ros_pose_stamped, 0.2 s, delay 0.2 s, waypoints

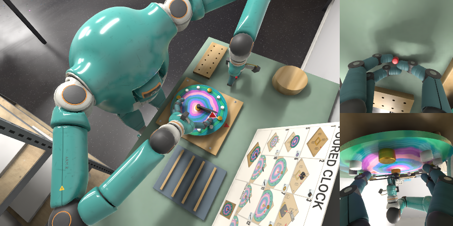R 334 37 909, -13 79 -60, -99 -12 6, 112, tips 0 -65 145, 12 64 147, -12 64 146. L 346 290 852, -1 17 -99, 24 -96 -16, 0, tips 0 9 130, 12 -14 135, -12 3 126. Base. Camera 531 -219 1594, -35 25 -90, 74 67 -10
right_pose: {position: {x: 0.3342, y: 0.0369, z: 0.9088}, orientation: {x: -0.660, y: 0.606, z: 0.350, w: 0.274}}
right_gripper: {position: 0.1123}
right_thumb: {thumb_x: 0.0000, thumb_y: -0.0655, thumb_z: 0.1455}
right_index: {index_x: 0.0115, index_y: 0.0644, index_z: 0.1466}
right_middle: {middle_x: -0.0115, middle_y: 0.0635, middle_z: 0.1464}
left_pose: {position: {x: 0.3461, y: 0.2900, z: 0.8516}, orientation: {x: -0.989, y: -0.121, z: -0.005, w: 0.083}}
left_gripper: {position: 0.0000}
left_thumb: {thumb_x: 0.0000, thumb_y: 0.0090, thumb_z: 0.1302}
left_index: {index_x: 0.0115, index_y: -0.0141, index_z: 0.1345}
left_middle: {middle_x: -0.0115, middle_y: 0.0035, middle_z: 0.1265}
base: {forward: 0.0000, left: 0.0000, turn_left: 0.000}

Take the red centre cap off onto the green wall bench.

right_pose: {position: {x: 0.3353, y: 0.0368, z: 0.9065}, orientation: {x: -0.659, y: 0.608, z: 0.352, w: 0.269}}
right_gripper: {position: 0.1130}
right_thumb: {thumb_x: 0.0000, thumb_y: -0.0670, thumb_z: 0.1447}
right_index: {index_x: 0.0115, index_y: 0.0625, index_z: 0.1473}
right_middle: {middle_x: -0.0115, middle_y: 0.0639, middle_z: 0.1462}
left_pose: {position: {x: 0.3464, y: 0.2915, z: 0.8515}, orientation: {x: -0.989, y: -0.121, z: -0.004, w: 0.084}}
left_gripper: {position: 0.0198}
left_thumb: {thumb_x: 0.0000, thumb_y: 0.0187, thumb_z: 0.1301}
left_index: {index_x: 0.0115, index_y: -0.0224, index_z: 0.1303}
left_middle: {middle_x: -0.0115, middle_y: -0.0139, middle_z: 0.1293}
base: {forward: -0.0002, left: -0.0001, turn_left: 0.000}
